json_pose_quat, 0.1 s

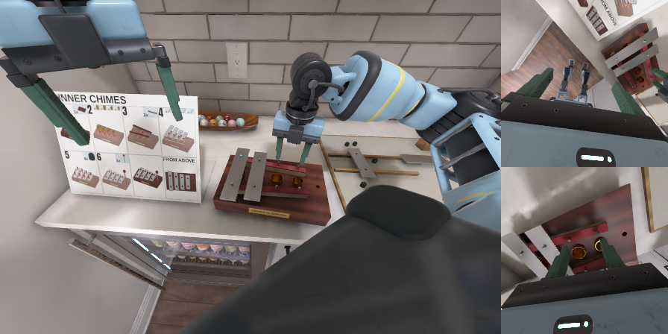R 413 -319 126, 0 1 -100, -76 -65 0, 56. L 432 -6 318, 0 0 -100, 0 -100 0, 110. Base. Camera 166 -42 438, 61 -36 -71, -51 -86 0
{"right": {"position": [0.413, -0.319, 0.126], "rotation": [0.003, -0.909, 0.417, 0.001], "gripper": 0.056}, "left": {"position": [0.432, -0.006, 0.318], "rotation": [0.001, 1.000, 0.001, 0.000], "gripper": 0.110}, "base": [0.000, 0.000, 0.000]}

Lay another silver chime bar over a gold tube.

{"right": {"position": [0.393, -0.378, 0.122], "rotation": [0.003, -0.875, 0.484, 0.004]}, "left": {"position": [0.432, -0.005, 0.318]}}
